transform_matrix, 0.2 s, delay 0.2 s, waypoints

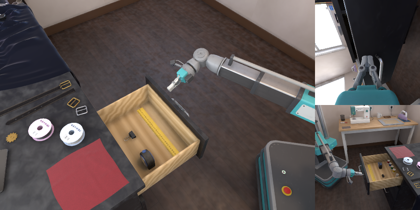R 843 -175 133, 61 70 -37, -28 -24 -93, 0. Camera 773 474 905, 12 -58 -81, -99 -17 -2
matrix: 0.737 -0.285 0.613 0.843 -0.674 -0.244 0.697 -0.175 -0.049 -0.927 -0.372 0.133; gripper: 0.000

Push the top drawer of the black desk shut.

matrix: 0.711 -0.348 0.611 0.862 -0.703 -0.341 0.624 -0.165 -0.009 -0.873 -0.487 0.106; gripper: 0.001
